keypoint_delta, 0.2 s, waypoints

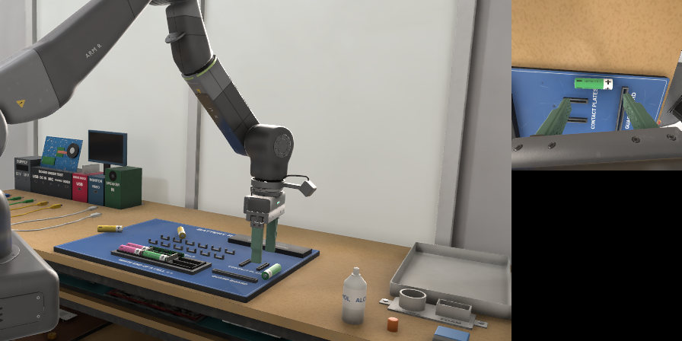R 31 306 1005, -1 100 0, -34 0 -94, 77. Base. Camera 368, 1 14 99, 100 -5 0

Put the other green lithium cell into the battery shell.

R517511496513499495491500504 B500500500
